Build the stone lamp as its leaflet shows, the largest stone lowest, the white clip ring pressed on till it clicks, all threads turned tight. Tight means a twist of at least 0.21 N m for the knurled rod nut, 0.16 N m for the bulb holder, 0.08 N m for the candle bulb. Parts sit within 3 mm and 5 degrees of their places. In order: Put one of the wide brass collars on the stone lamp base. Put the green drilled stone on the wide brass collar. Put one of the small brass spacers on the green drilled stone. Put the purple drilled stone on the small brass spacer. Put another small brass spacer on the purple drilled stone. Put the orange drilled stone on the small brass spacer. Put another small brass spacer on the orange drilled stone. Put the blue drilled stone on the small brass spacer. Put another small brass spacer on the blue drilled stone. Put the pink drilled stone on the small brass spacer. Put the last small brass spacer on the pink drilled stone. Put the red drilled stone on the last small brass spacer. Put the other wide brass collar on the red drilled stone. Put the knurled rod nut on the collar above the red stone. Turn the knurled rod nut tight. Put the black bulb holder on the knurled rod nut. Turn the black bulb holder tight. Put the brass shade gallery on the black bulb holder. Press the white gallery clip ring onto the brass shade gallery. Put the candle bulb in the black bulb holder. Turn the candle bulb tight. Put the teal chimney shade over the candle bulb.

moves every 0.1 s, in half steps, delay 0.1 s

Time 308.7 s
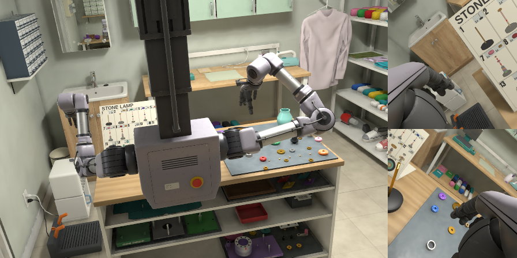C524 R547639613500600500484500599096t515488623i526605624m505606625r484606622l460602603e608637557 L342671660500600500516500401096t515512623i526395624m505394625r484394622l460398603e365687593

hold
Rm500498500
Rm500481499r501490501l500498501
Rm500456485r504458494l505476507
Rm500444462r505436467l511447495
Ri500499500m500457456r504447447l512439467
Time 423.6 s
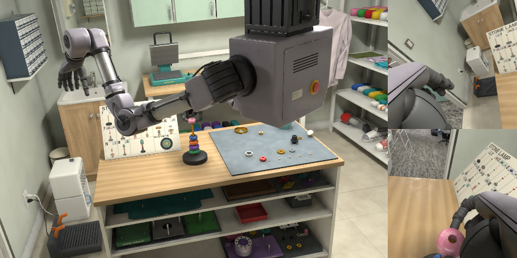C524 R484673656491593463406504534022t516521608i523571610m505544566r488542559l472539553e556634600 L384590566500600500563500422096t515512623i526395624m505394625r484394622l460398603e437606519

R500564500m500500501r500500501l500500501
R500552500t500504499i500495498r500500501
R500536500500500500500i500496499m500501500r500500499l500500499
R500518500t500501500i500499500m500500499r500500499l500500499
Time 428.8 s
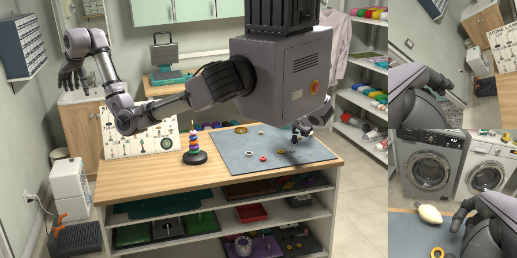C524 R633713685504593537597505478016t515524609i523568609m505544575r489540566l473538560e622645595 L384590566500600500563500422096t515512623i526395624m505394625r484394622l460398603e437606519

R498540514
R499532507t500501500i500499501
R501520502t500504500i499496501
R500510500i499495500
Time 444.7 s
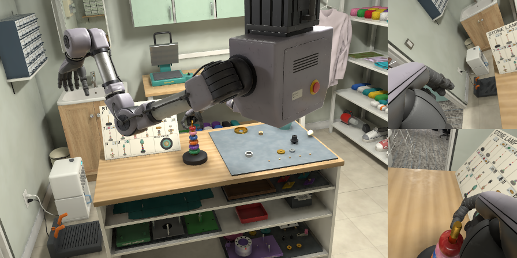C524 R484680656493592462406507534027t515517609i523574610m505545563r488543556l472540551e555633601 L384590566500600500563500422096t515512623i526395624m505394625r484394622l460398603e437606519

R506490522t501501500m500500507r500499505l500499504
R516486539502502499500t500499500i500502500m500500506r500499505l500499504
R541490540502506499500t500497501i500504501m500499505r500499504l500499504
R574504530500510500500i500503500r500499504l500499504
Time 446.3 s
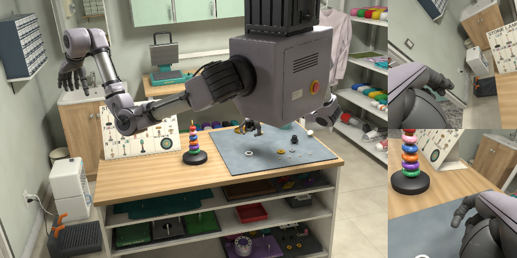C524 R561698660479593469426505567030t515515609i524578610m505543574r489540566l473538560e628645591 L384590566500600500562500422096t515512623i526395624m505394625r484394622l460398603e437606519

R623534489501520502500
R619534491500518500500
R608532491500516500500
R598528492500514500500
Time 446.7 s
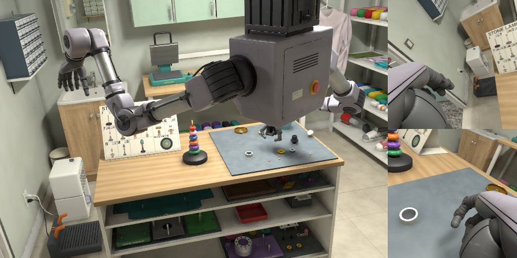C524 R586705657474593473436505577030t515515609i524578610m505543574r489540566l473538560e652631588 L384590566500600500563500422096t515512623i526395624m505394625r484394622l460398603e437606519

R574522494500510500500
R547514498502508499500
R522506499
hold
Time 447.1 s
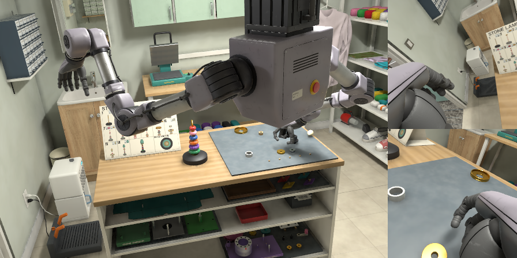C524 R600709657472593476442504581030t515515609i524578610m505543574r489540566l473538560e660621588 L384590566500600500563500422096t515512623i526395624m505394625r484394622l460398603e437606519

hold
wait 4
R499502498
hold
hold
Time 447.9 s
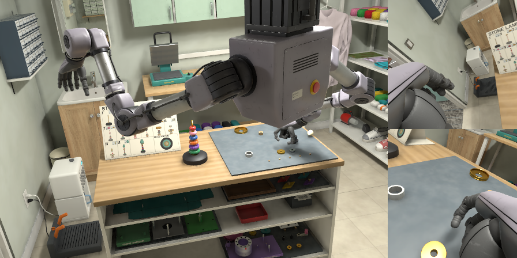C524 R601710656473593476442504581030t515515609i524578610m505543574r489540566l473538560e661621588 L384590566500600500563500422096t515512623i526395624m505394625r484394622l460398603e437606519

hold
R494512496499500503500
R488526493
R483538488
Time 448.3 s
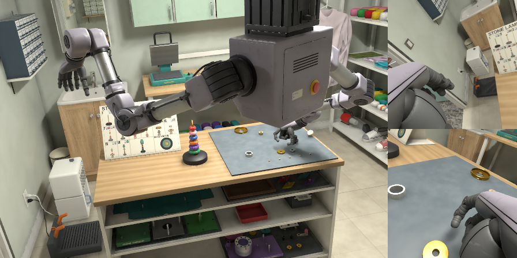C524 R600711656472593475442504581030t515515609i524578610m505543574r489540566l473538560e660622587 L384590566500600500563500422096t515512623i526395624m505394625r484394622l460398603e437606519

R486540489
R489540492
R494532496t501501499i500498500
R497520499t501504499i500495499
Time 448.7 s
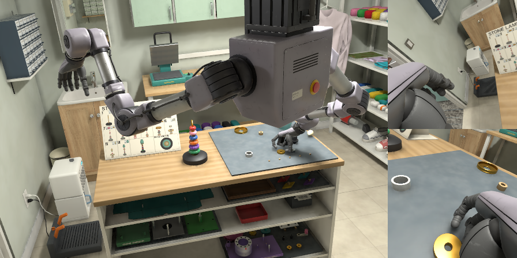C524 R597720654471593475442504581030t515515609i524578610m505543574r489540566l473538560e653631583 L384590566500600500563500422096t515512623i526395624m505394625r484394622l460398603e437606519

R499512498
Rt500504500i500495500
Rt500501500i500495500
R501500502i500499500
Rt500504499i500498499m500500499r500500499l500500499
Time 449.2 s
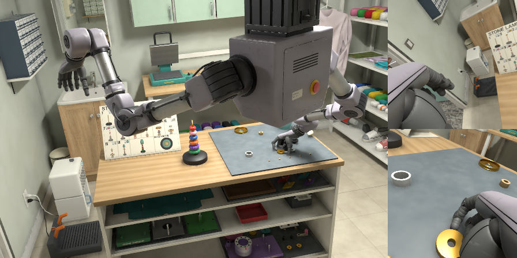C524 R597722654472593475442504581024t516518609i523572610m505543574r489540566l473538560e651633583 L384590566500600500563500422096t515512623i526395624m505394625r484394622l460398603e437606519

Rt500506499i500498499m500500497r500500497l500500497
Rt500506499i500496499
R500496500m500500497r500500497
R500478500m500500497r500500497l500500498
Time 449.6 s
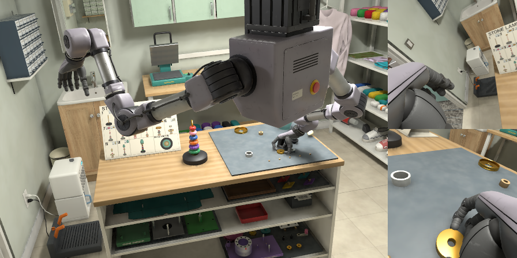C524 R597722654472593475442504581023t515520608i523572609m505543571r489540563l473538557e651633583 L384590566500600500563500422096t515512623i526395624m505394625r484394622l460398603e437606519

R496460500m500500497l500500498
R474444501500496500500m500500497r500500497l500500498
R442438503500490500500i500495498m500500497r500501497l500500498
R413442503500486500500
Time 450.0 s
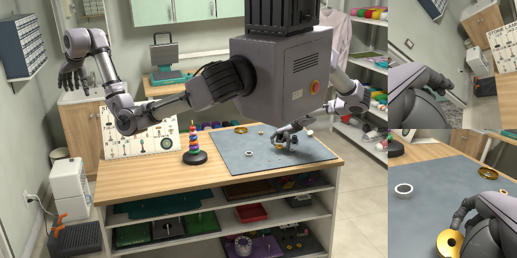C524 R593713654472593475440504580023t515520608i523572610m505543568r489540560l473538555e655629584 L384590566500600500563500422096t515512623i526395624m505394625r484394622l460398603e437606519

R393446504501484502500
R387448504498482501500m500501498r500501499l500501499
R385446505498482501500
R384444506500482500500
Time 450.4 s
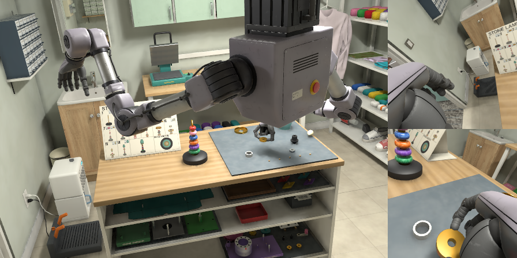C524 R571701654476593471431504572023t515520608i523572609m505544565r488541558l473538553e646636585 L384590566500600500563500422096t515512623i526395624m505394625r484394622l460398603e437606519

R385446505500482500500
R382444507500482500500
R384444506500482500500
R383446504500482500500
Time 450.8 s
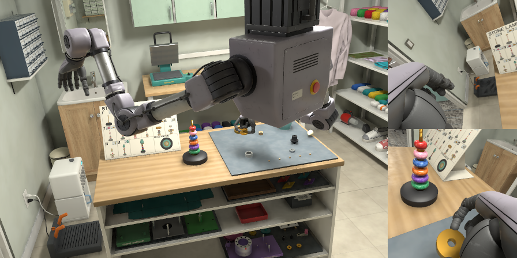C524 R546689655479593468422504563023t515520608i523572609m505544564r488542557l473539553e624647588 L384590566500600500563500422096t515512623i526395624m505394625r484394622l460398603e437606519

R385446505500482500500
R387446504500482500500
R384444506500482500500
R385446505500482500500
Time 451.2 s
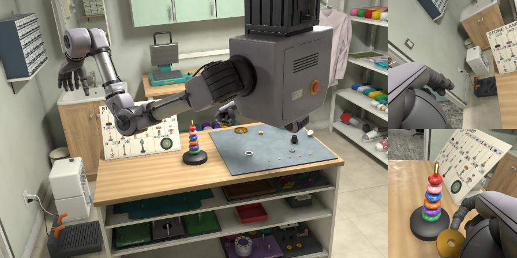C524 R522678656484593466414504552023t515520608i523572609m505544564r488542557l473539553e595650593 L384590566500600500563500422096t515512623i526395624m505394625r484394622l460398603e437606519

R384446503500482500500
R387446504500482500500
R396452505500484500500
R413462503503486501500
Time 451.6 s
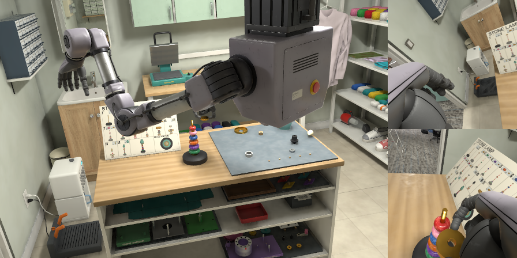C524 R498666657488592463408504540023t515520608i523572609m505544564r488542557l473539553e568642599 L384590566500600500563500422096t515512623i526395624m505394625r484394622l460398603e437606519

R429476500503488501500
R454500495
R474516492500498500500
R489518492
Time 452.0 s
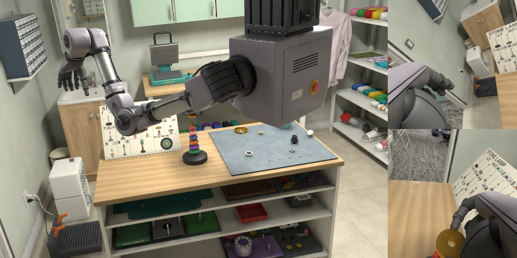C524 R484664657491593463406504533023t515520608i523572609m505544564r488542557l473539553e555633602 L384590566500600500563500422096t515512623i526395624m505394625r484394622l460398603e437606519

hold
hold
hold
Rt502505499l500501499
hold
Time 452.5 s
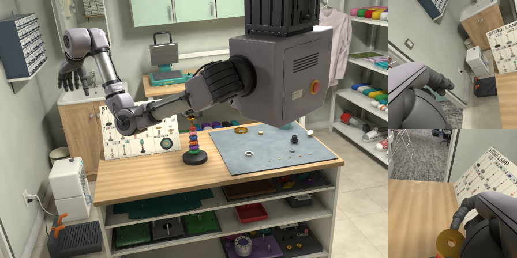C524 R484665656491593463406504533023t515520608i523572609m505544564r488542557l473539553e554633601 L384590566500600500563500422096t515512623i526395624m505394625r484394622l460398603e437606519

R501500502
hold
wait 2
R502502499499500498500
R504506498498502496500
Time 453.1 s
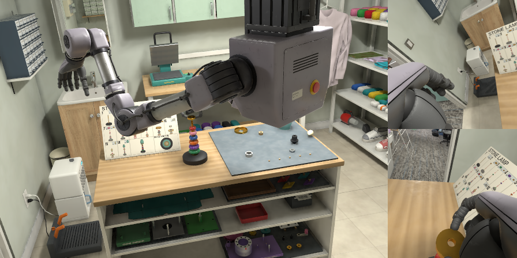C524 R484665656491593463406504533023t516520608i523572609m505544564r488542557l472540552e554633601 L384590566500600500563500422096t515512623i526395624m505394625r484394622l460398603e437606519

R502510499
R500514500499500498500
R500512500
R500508500
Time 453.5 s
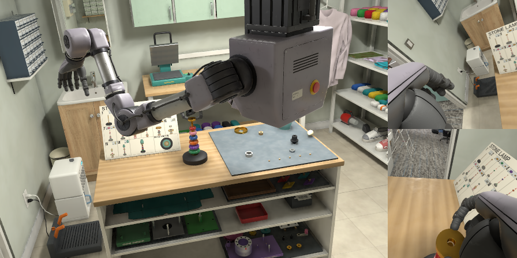C524 R484667656493592462406506533023t516520608i523572609m505544564r488542557l472540552e554633601 L384590566500600500563500422096t515512623i526395624m505394625r484394622l460398603e437606519

hold
hold
hold
R500518500498500501500
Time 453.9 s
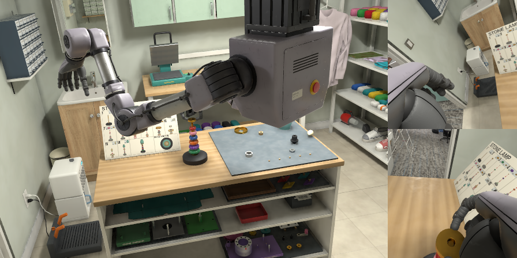C524 R484668656493592462406506533023t516520608i523572609m505544564r488542557l472540552e554633601 L384590566500600500563500422096t515512623i526395624m505394625r484394622l460398603e437606519

R500536500
R500536500
R500526500t501503499i500497499
R501516502t500501500i500499500
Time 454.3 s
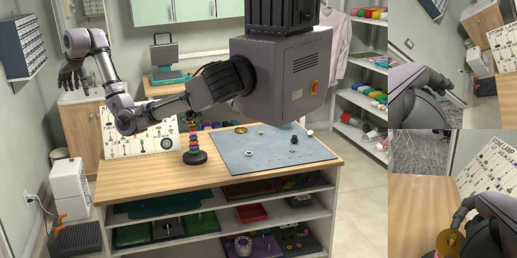C524 R484674656492592462406506533023t516520608i523572609m505544564r488542557l472540552e555633601 L384590566500600500563500422096t515512623i526395624m505394625r484394622l460398603e437606519

R500508500t500499500i500501500
R500502500
Rt500499500i500501500
Rt500499500i500501500
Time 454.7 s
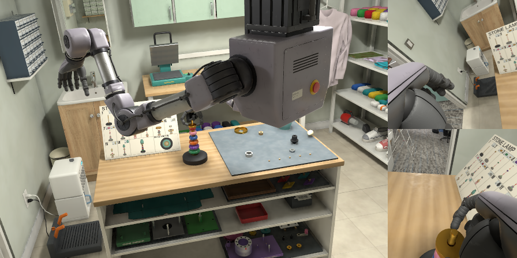C524 R484676656492592462406506533025t516519608i523573609m505544564r488542557l472540552e555633601 L384590566500600500563500422096t515512623i526395624m505394625r484394622l460398603e437606519

Rt500496500i500503500
Ri500503500
Rm500499502r500499502l500499502
R502496508m500499505r500499505l500499504
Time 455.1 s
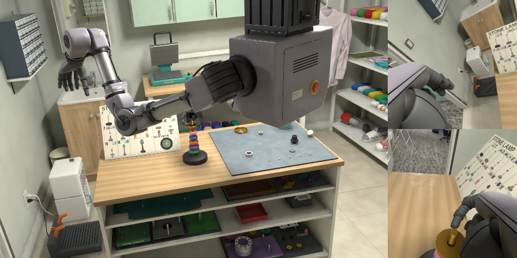C524 R484676656492592462406506533031t516515608i524577609m505544565r488542558l472540552e555634601 L384590566500600500563500422096t515512623i526395624m505394625r484394622l460398603e437606519

R506490526i500501500m500499507r500499506l500498505
R517482536500504500500t500503500i500497500m500500508r500499507l500499506
R537482531501516502500t500501500i500499500l500499504
R562490509504530503500t500504499i500497499m500500501r500500501l500500501
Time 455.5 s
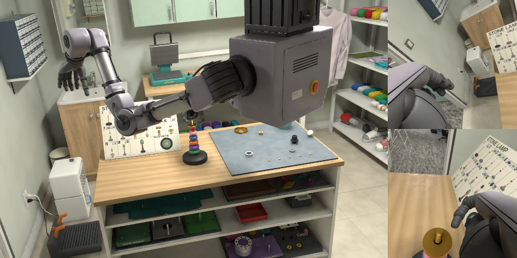C524 R486673662491592462407506536029t516516608i524576609m505543573r489540565l473538558e556632605 L384590566500600500563500422096t515512623i526395624m505394625r484394622l460398603e437606519

R582500477504544505500t499502500i500498500m500500501r500500501l500500501
R596504455503554505500i500500501
R606508444500560504500t500504500i500498500m500501500r500500499l500500499
R606508444495560504500t500502500i500499500m500501500r500500501l500499500
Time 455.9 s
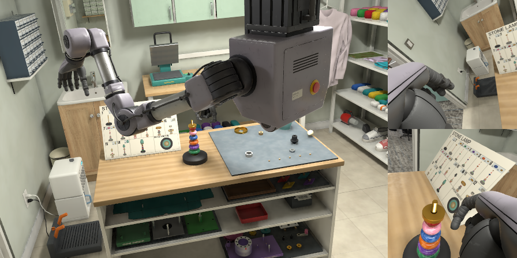C524 R504673657477592470424502565026t515518608i523574610m505543574r489540566l473538560e571646592 L384590566500600500562500422096t515512623i526395624m505394625r484394622l460398603e437606519

R605510446490560502500t500502500i500497499r500500499l500500499
R602512448486560502500t500499500i500500501m500500501r500500501l500500501
R605514446484560503500t500500501
R607518445483560501500t500500501
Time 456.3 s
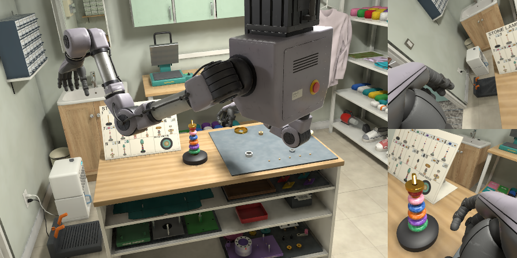C524 R525675646462590477460506591023t516520608i523572610m505544574r489540566l473538559e590656570 L384590566500600500562500422096t515512623i526395624m505394625r484394622l460398603e437606519

R603520447483558501500t500501500
R602522445483560501500t500500499i500499499
R602524445484560499500
R604528445484560499500
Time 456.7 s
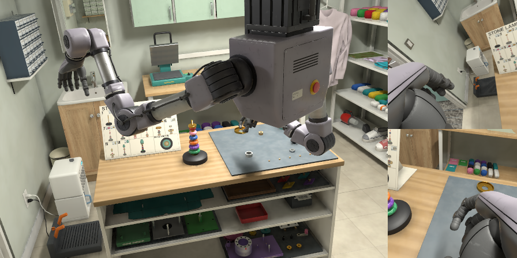C524 R550679633452587487507519598023t516520608i523572609m505544575r489540566l473538560e610655546 L384590566500600500562500422096t515512623i526395624m505394625r484394622l460398603e437606519

R604530445486560498500
R604530445488560497500
R605534442489560494500
R607536441490560493500
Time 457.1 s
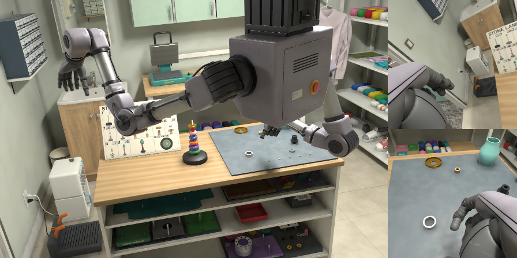C524 R569685623450587498543527586023t516520608i523572609m505544575r489540566l473538560e621649533 L384590566500600500563500422096t515512623i526395624m505394625r484394622l460398603e437606519

R605540442494558492500
R607542441497558488500
R607546441498558486500
R605548442501554484500
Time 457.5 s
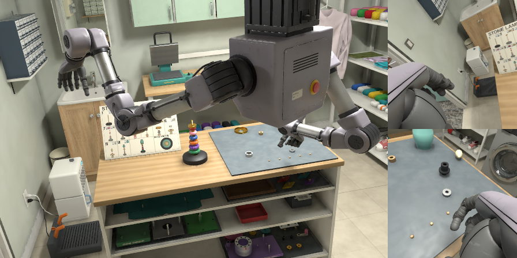C524 R592693612459590515577526559023t516520608i523572609m505544575r489540566l473538560e632639519 L384590566500600500563500422096t515512623i526395624m505394625r484394622l460398603e437606519

R602548444506546484500
R603550441509542481500
R593546448509538481500
R578542455508532483500
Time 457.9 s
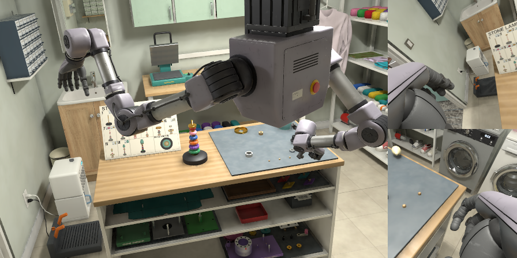C524 R615704600477593530594513531023t516520608i523572609m505544575r489540566l473538560e638629511 L384590566500600500563500422096t515512623i526395624m505394625r484394622l460398603e437606519

R560532468507524488500
R538520478505516491500
R515510491
hold
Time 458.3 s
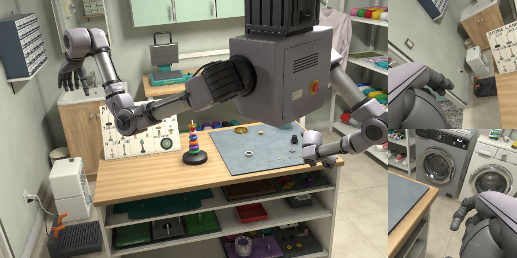C524 R626709594490593536599505516023t516520608i523572609m505544575r489540566l473538560e640626510 L384590566500600500563500422096t515512623i526395624m505394625r484394622l460398603e437606519

hold
hold
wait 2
B499498504
B496492514
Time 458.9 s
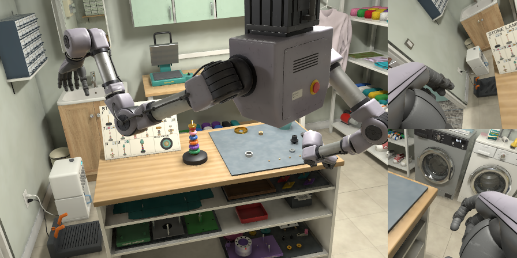C524 R627710594490593536599504516023t516520608i523572609m505544575r489540566l473538560e640627510 L384590565500600500563500422096t515512623i526395624m505394625r484394622l460398603e437606519

B492485526
B488477539
B484470550
R503498501 B482464560
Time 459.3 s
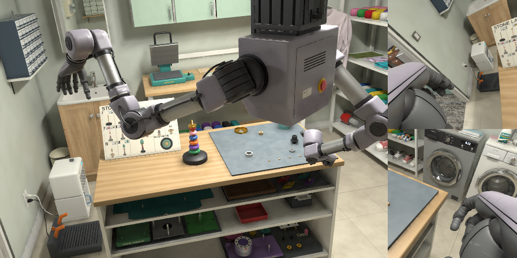C524 R627710601487593535597504524023t516520608i523572609m505544575r489540566l473538560e647627517 L388590551500600500569500428096t515512623i526395624m505394625r484394622l460398603e443606512

B480459568
B479457572
B478454576
B478454577
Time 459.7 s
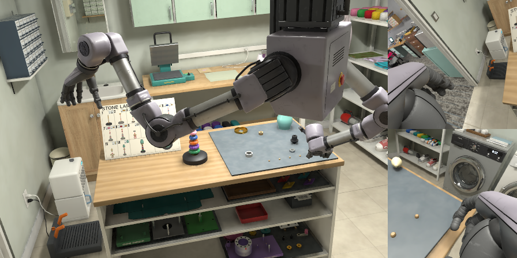C524 R628710618480593532590504544023t516520608i523572609m505544575r489540566l473538560e663627539 L404590521500600500582500443096t515512623i526395624m505394625r484394622l460398603e465606494

B477453578
B478456574
B480459569
B482462564
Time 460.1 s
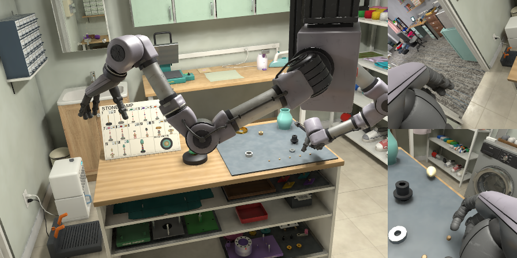C524 R624710637474593527578504563023t516520608i523572609m505544575r489540566l473538560e677627567 L428590492500600500593500463096t515512623i526395624m505394625r484394622l460398603e493607479

B484468554
B487475543
B490481532
B494488520
